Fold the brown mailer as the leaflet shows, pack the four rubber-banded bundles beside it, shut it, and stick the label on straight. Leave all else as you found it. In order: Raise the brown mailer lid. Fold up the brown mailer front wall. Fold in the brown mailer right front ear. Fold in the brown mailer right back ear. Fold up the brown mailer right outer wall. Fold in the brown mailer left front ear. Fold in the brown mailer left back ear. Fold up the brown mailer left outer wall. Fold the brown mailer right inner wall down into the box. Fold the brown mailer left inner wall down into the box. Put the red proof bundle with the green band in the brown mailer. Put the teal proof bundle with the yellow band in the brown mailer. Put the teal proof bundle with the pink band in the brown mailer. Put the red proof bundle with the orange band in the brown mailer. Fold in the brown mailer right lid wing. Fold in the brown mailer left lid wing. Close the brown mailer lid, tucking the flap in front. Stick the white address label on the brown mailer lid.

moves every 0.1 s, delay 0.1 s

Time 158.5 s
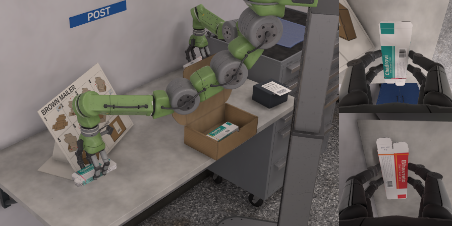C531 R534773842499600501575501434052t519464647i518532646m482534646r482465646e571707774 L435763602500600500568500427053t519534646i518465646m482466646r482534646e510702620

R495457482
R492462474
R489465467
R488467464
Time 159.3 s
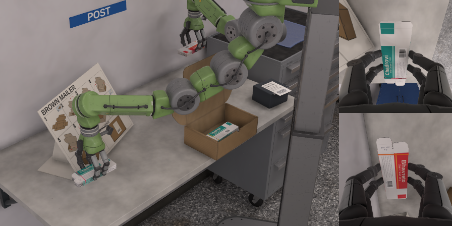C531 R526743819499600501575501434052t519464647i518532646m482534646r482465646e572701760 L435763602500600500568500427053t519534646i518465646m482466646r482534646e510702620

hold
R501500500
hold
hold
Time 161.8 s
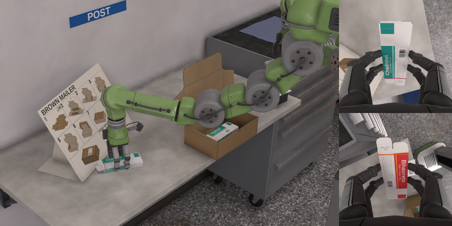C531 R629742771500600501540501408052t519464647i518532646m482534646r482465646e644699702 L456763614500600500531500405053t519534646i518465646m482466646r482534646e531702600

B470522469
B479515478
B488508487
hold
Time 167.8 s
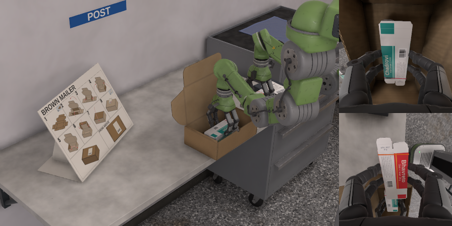C531 R589758719500600500573500431052t519464647i518532646m482534646r482465646e644710666 L551775687500600500427500569053t519534646i518465646m482466646r482534646e580714615

hold
L500499499
hold
Lt500490498i500515497m500516497r500485497
Lt500496499i500505499m500505499r500495499
Lt500501500i500499500m500499500r500501500
Lt500501500i500499500m500499500r500501500
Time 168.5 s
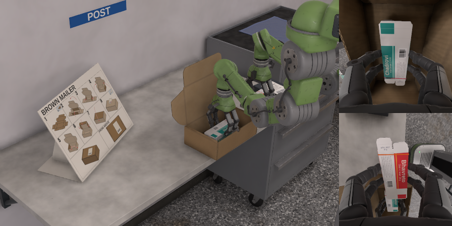C531 R589758719500600500573500431052t519464647i518532646m482534646r482465646e644710666 L551775687500600500427500569055t519535646i518464646m482464646r482535646e580714615

Lt500502500i500498500m500499500r500502500
Lt500502500i500498500m500498500r500502500
Lt500506500i500495500m500494500r500506500
Lr500505500
Lm500496500
hold
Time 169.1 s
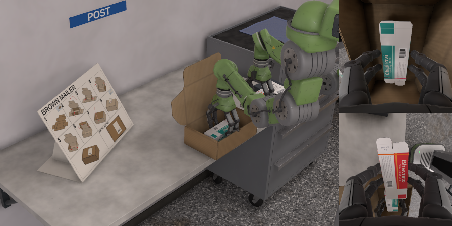C531 R589758719500600500573500431052t519464647i518532646m482534646r482465646e644710666 L551775687500600500427500569066t519541646i518459646m482459646r482541646e580714615

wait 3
L500498499
L500497499
L501489499
R498499497 L500480498
R485499486 L496469494
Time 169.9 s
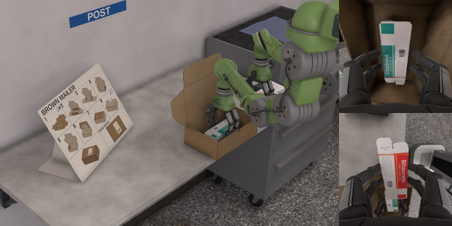C531 R589758719500600500573500431052t519464647i518532646m482534646r482465646e644710666 L551773687500600499427500569067t519542646i518458646m482458646r482542646e580714615

R470499474 L491465486
R462498467 L481474473
R461498465 L471487461
R461498466 L466495454
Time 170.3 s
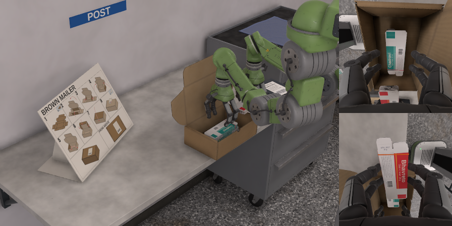C531 R579758711500600500573500431052t519464647i518532646m482534646r482465646e640710665 L547761682499600500428499569068t519542646i518458646m482458646r482542646e579711612

R461499466e487500499 L465496453e495497476
R461499467e476495497 L465497454e497497487
R463499468e485497499 L465497455e495497480
R467504471 L466497455
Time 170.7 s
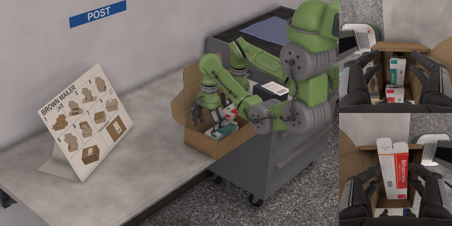C531 R563758697500600501573500431052t519464647i518532646m482534646r482465646e631709664 L533759663500600500427500569068t519542646i518458646m482458646r482542646e577711601

R473510476499501500500 L469496457
R484520485 L480498472
R493526494 L493499489
R500524499
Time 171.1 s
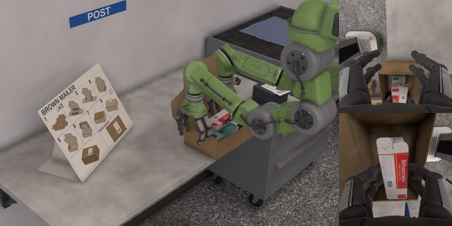C531 R551763687501600500572499431052t519464647i518532646m482534646r482465646e623709662 L520758647500600500427500569068t519542646i518458646m482458646r482542646e576710595

R502516501
hold
R502501500
hold
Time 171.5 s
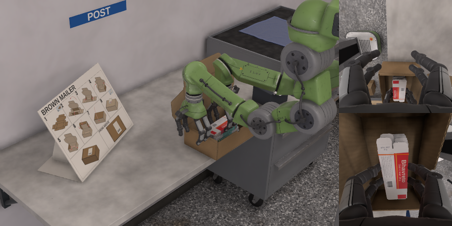C531 R551770687501600500572499431052t519464647i518532646m482534646r482465646e624712662 L520758647500600500428500569068t519542646i518458646m482458646r482542646e576710595

hold
hold
hold
hold
R501500500 L502499501
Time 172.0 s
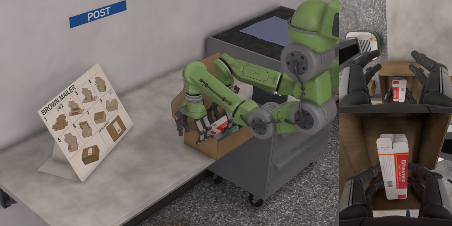C531 R551770687500600500572500431052t519464646i518532646m482534646r482465646e624712662 L520758647500600500427500569068t519542646i518458646m482458646r482542646e576710595

hold
hold
hold
Rt500507499i500490498m500489498r500510498 Lt500494500i500506500m500506500r500494500
Rt500499500i500499500m500499500r500501500 Lt500489500i500511500m500511500r500489500
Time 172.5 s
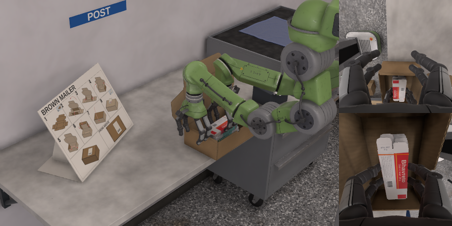C531 R551770687500600500572500431052t519464646i518532646m482534646r482465646e624712662 L520758647500600500428500569068t519542646i518458646m482458646r482542646e576710595

Ri500501500m500501500r500499500 Lt500488500i500512500m500512500r500488500
Rt500499500i500501500m500501500r500499500 Lt500488500i500512500m500512500r500488500
Rt500498500i500502500m500502500r500498500 Lt500498500i500503500m500503500r500497500
Rt500497500i500502500m500502500r500497500 Lt500494499i500510498m500510498r500490498
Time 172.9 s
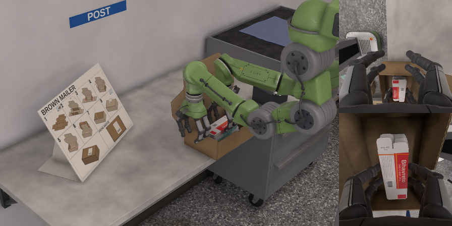C531 R551770687500600500572500431056t519462647i518534647m482536646r482463646e624712662 L520758647500600500427500569043t519529646i518470646m482470646r482530646e576710595

R501499500t500495500i500508500m500506500r500495500 Lt500497500i500503500m500503500r500496500
Rt500497500i500507500 Li500504499m500504499r500496499
Rt500499500 Lt500492499i500510498m500510498r500490498
Lt500499500i500502500m500502500r500498500
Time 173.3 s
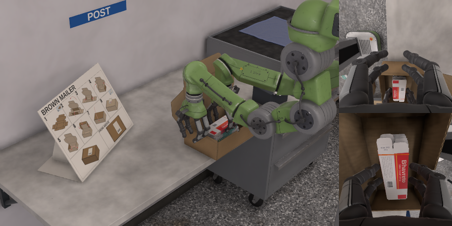C531 R551770687501600500572499431066t519458647i518540647m482540647r482459646e624712662 L520758647500600500427500569032t519524646i518476646m482476646r482524646e576710595

L503490505501500501500t500495499i500507499m500507499r500492499
L508474516503501503500t500504501i500495502m500495502r500505502
L511461525504501504500
R502498500 L513457528504501505500
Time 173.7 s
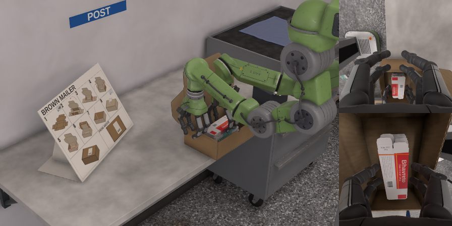C531 R551770687501600500572499431068t519458647i518542647m482542646r482458646e624712662 L521753650498600501428498569023t519520646i518481645m482481645r482518645e576709596

R502494500 L512457527504501504500
R501486500 L512457527504501504500
R505477504501500501500 L512457527504501504500r500501500
R514468512 L512458527505501504500
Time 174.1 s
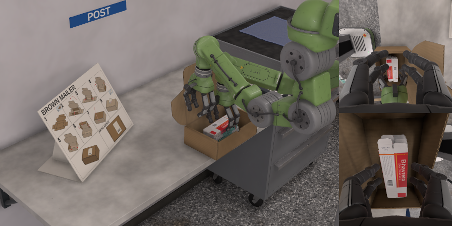C531 R551768687500600500572500431068t519458647i518542647m482542646r482458646e624711662 L526736661491599507429489570031t519524647i518476647m482476647r482523647e576702601

R524466521502500502500 L512457527505501505500
R531468528502501503500 L513457527504500505500
R535472532502501503500 L511459528504500504500
R536473534503501502500 L508463531
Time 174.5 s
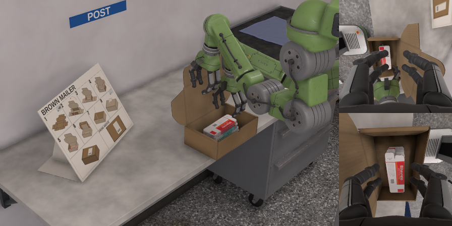C531 R559755695497600502572504430068t519458647i518542647m482542646r482458646e630709663 L530718673485598513431480569032t519524647i518476647m482476647r482524647e576694608

R536474535503501502500 L502470535
R535474534503501502500 L494477540499499498500
R535473534503501502500 L489483544497499496500
R535473534503501502500 L486487547496499495500
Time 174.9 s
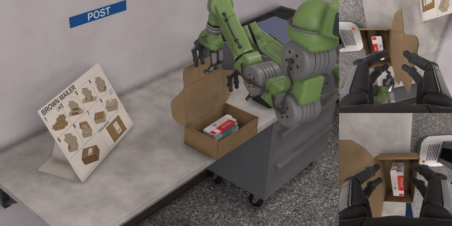C531 R573744709492600506570510430068t519458647i518542647m482542646r482458646e639707665 L531706688484598514431479569032t519524647i518476647m482476647r482524647e572683620

R536473534503501503500 L488491537497499496500
R536473533503501503500 L495495518499499498500
R529478525503501502500 L500498502
R515488510
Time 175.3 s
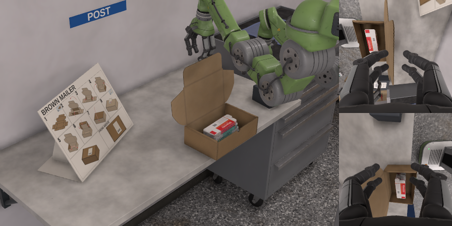C531 R587733724488599510569516429068t519458647i518542647m482542646r482458646e645703667 L526702703490599508429487569032t519524647i518476647m482476647r482524647e565672635

R504496500
hold
hold
hold
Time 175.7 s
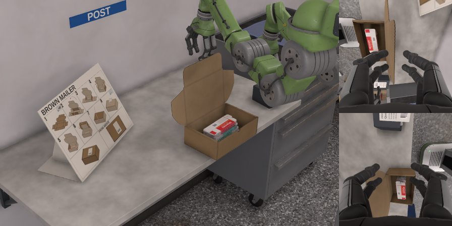C531 R591730726487598512568517429068t519458647i518542647m482542646r482458646e646702668 L527702702489599509429486569032t519524647i518476647m482476647r482524647e565672634

R500500500 L500499499
R500499499 L500499498
R500499498
hold
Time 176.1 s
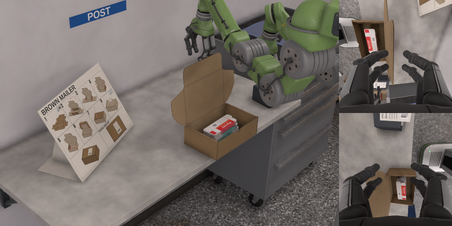C531 R591730727487599512568517429068t519458647i518542647m482542646r482458646e645702668 L526702703489599509429486569032t519524647i518476647m482476647r482524647e565672634

hold
hold
L501512497t500497500i500503500m500503500r500497500e501507497
L502525496t500495500i500505500m500505500r500495500e502515493
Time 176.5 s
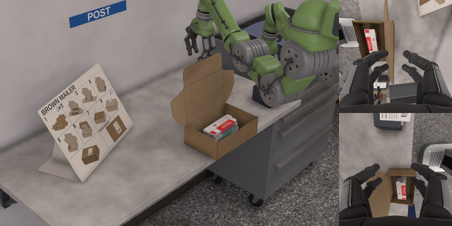C531 R591730727487598512568517429068t519458647i518542647m482542646r482458646e645702668 L526702702489599509429486569032t519524647i518476647m482476647r482524647e565673634

Re499499501 L503532495t500495500i500505500m500505500r500495500e503522493
L503531495t500495500i500505500m500505500r500495500
L503532495t500495500i500505500m500505500r500495500
L503529496501500500500t500495500i500505500m500505500r500495500
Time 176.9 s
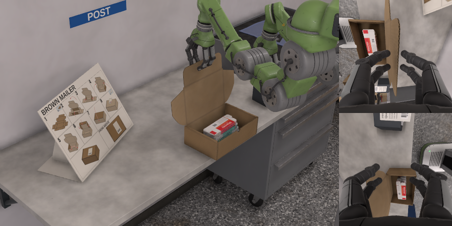C531 R591730727487598512568517429068t519458647i518542647m482542646r482458646e645701668 L527714701489599509429486569021t519518647i518481647m482481647r482519647e567680632

L502520497t500495500i500505500m500505500r500495500
L502509498502500501500t500495500i500505500m500505500r500495500
L501503498502500502500t500495500i500505500m500505500r500495500
L501502498503500502500t500495500i500505500m500505500r500495500
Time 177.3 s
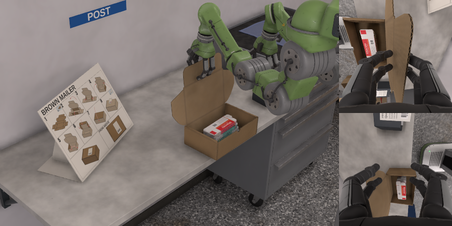C531 R590730727487599512568517429068t519458647i518542647m482542646r482458646e645701668 L527722700489599510429485568009t519512647i518487647m482487647r482513647e568687629

L501502498503500502500t500495500i500505500m500505500r500495500
L501502497503500503500t500497500i500505500m500505500r500494500
L502502497506500507500t500497498i500504498m500504498r500496498
L503502496510500512500t500492496i500511495m500511495r500489495
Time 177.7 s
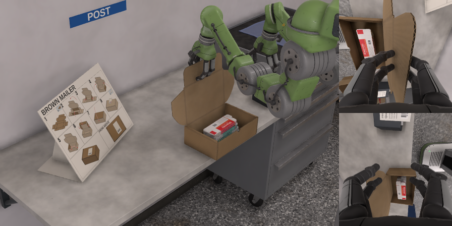C531 R591730727487598512568517429068t519458647i518542647m482542646r482458646e645701668 L528723700486598514429480568001t519508647i518491647m482491647r482509647e569691627

L504502495513500514500t500487493i500517491m500517491r500482490
L504502495514500514500t500485492i500518490m500518490r500480489
L503502496514500514500i500517491m500517491
R500499499 L502503497514500515500
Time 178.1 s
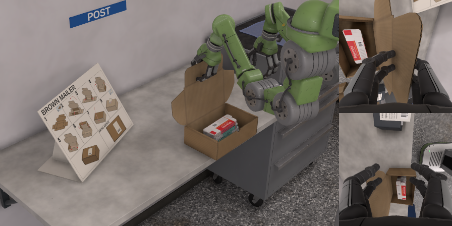C531 R591730727487599512568517429068t519458647i518542647m482542646r482458646e645701668 L529724700469590530435457563000t519508646i518493646m482493646r482508647e576703618

L501503498514500515500
L501503498515500515500t500486493m500517492
L500504498515500515500
L500505499515500515500
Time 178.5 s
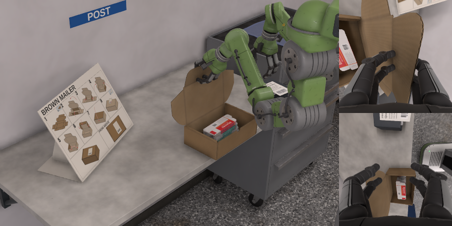C531 R591730727487599512568517429068t519458647i518542647m482542646r482458646e645701668 L529724699452575546446434552000t519508646i518493646m482493646r482508647e583714607

L499505499515500515500
L499506500515500515500
L498506501514500515500
L497507502514500515500
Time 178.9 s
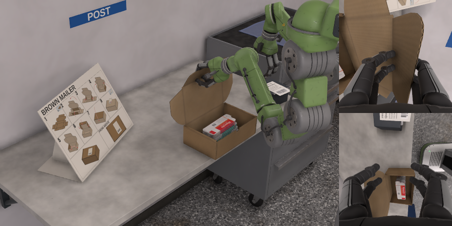C531 R591730727487598512568517429068t519458647i518542647m482542646r482458646e645701668 L528725700439553559462415537000t519508646i518493646m482493646r482508647e589722595

L496507502515500515500
L496508502515500515500
L496508503515500515500
L495509504515500515500
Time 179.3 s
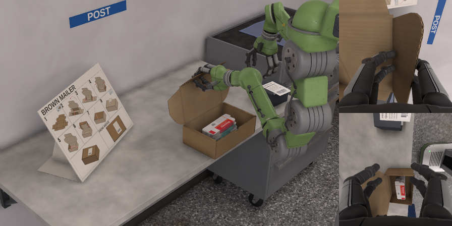C531 R591730727487598512568517429068t519458647i518542647m482542646r482458646e645701668 L527726701430528566480404519000t519508646i518493645m482493646r482508647e592727587

L494510505514500515500
L493511506514500515500
L492512507514500514500
L492512507512501513500
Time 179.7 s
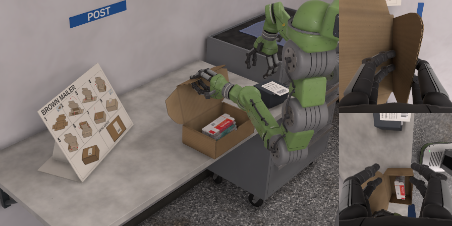C531 R591730727487598512568517429068t519458647i518542647m482542646r482458646e645701668 L524729703427499568501400499000t519508646i518493645m482493646r482508647e592730586

L498507502504501505500i500516493m500516493r500480489
L504499495495500494500
L509494491489500488500
L510492490488501487500
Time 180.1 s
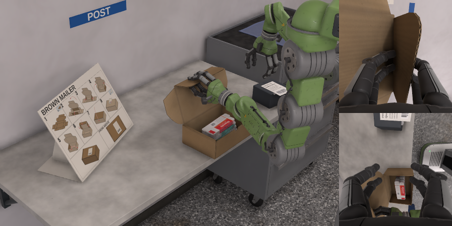C531 R590730727487599512568517429068t519458647i518542647m482542646r482458646e645701668 L523730704428489568508401493000t519508646i518494645m482494646r482508647e591731588

L509492491488501488500
L508493493488500488500
L507493494487500487500
L506493494488501487500
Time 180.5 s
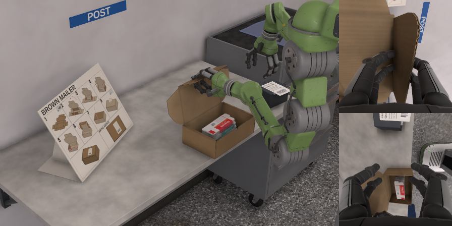C531 R591730727487598512568517429068t519458647i518542647m482542646r482458646e645701668 L527727701428514568490401510000t519508646i518494646m482494646r482508646e593729585

L507493493488501488500
L507493493488500489500
L505495495492500492500
L502497498
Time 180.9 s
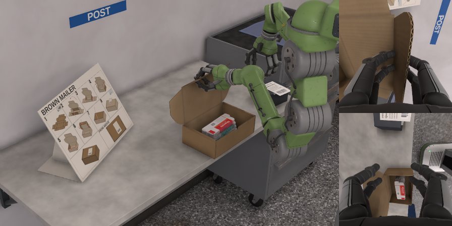C531 R590730727487599512568517429068t519458647i518542647m482542646r482458646e645701668 L529726698433539564472408527000t519507646i518493646m482493646r482507646e592726588

hold
hold
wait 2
L501498498
L501497498
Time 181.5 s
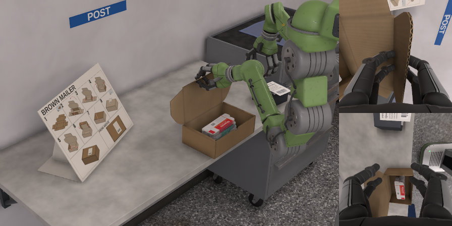C531 R590730727487599512568517429068t519458647i518542647m482542646r482458646e645701668 L530726698435543563469409530000t519507646i518493646m482493646r482507646e591725589

hold
hold
hold
R497498501498500501500t500505500i500495500m500495500r500505500 Lt500492497i500509496m500509496r500489495
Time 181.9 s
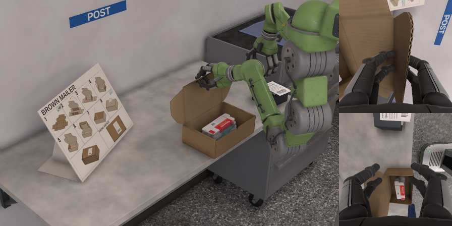C531 R590730727487599512568517429068t519458647i518542647m482542646r482458646e645701668 L530725698435542563469409529000t519507646i518493646m482493646r482507646e591725589

R494497504496500502500t500511500i500489500m500489500r500511500 L501499499500500500500t500499500i500501500m500501500r500499500
R492496506495500502500t500512500i500488500m500488500r500512500 L501499499499500499500t500501500i500499500m500499500r500501500
R492497506494500502500t500512500i500488500m500488500r500512500 Lt500502500i500499500m500499500r500501500
R491497505494500502500t500511500i500488500m500489500r500511500 L501499499499500499500t500502499i500499499m500499499r500502499
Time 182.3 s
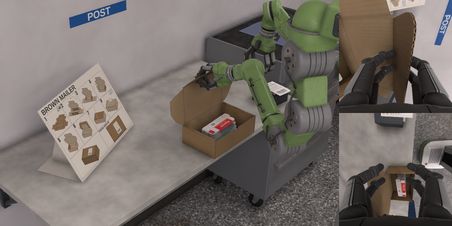C531 R588729729485599506568514428047t519469647i518532647m482532647r482468646e643700671 L530725698435544562469410530002t519509647i518491647m482491647r482509647e591725589

R492496505495500503500t500504499i500494499m500494499r500506499 L501499499t500502499i500498499m500498499r500502499
R492495505495500503500t500501500i500499500m500499500r500501500 L501499499499499499500t500507500i500491500m500491500r500508500
R493496505495500503500t500501500i500499500m500499500r500499500e494489512 L503496497499499499500t500511500i500488500m500487500r500512500e499498503
R492497505495500502500t500506499i500492499m500492499r500507499 L513483487498500498500i500490501
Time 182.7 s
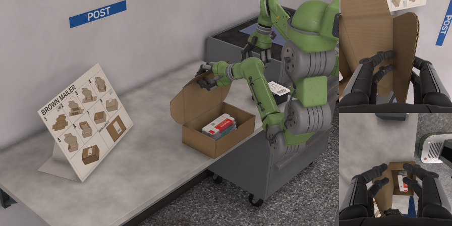C531 R584728731482598498568511427033t519475646i518525646m482525646r482475646e640697677 L530725698435545561467411531012t519514646i518486646m482487646r482514646e591724590

R492496505495500502500t500501500i500498500m500499500r500501500 L524470475497500496500t500506500r500506500
R493496505495500503500t500503499i500496499m500496499r500504499 L527465468497500495500
R493495505495500503500t500499501i500502501m500501501r500499501 L520468467496501493500
R492496505495500503500r500500501 L500481467495502488500i500499500
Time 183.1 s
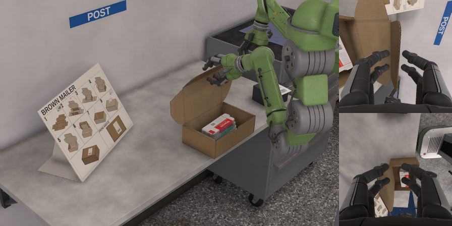C531 R580727734479597490567507426025t519479646i518520646m482521646r482479645e638693681 L539714688438551560463414534027t519522646i518479647m482478646r482522646e593722587

R491496505495500502500 L481494466495502483500
R491497506495500502500 L471501466495503481500
R491496506495500502500 L469502466495503481500
R492497505494500503500 L469501465495503481500
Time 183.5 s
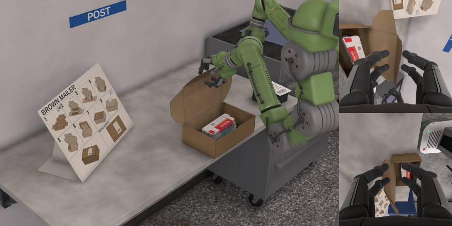C531 R577725736476596482567503426028t519478647i518522647m482522647r482478647e635690687 L532712675454568558445427542028t519522646i518478647m482478646r482522646e590719586

R492497505494500503500 L470501466495503480500
R493496505495500503500 L471502470495503480500
R493496505495500502500 L471504476494503481500
R493496505495500502500 L471505486494503482500
